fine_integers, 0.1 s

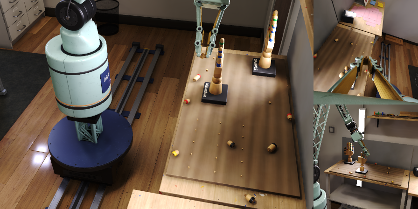R 623 -262 261, -2 -59 -80, -99 -11 11, 16. Base. Camera 690 -1370 917, -16 75 -64, 98 21 0
62338,-26244,26053,19594,-17013,5356,1640,0,0,0

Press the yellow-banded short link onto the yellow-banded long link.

61951,-22970,27669,17922,-16253,6580,48,-3,14,0
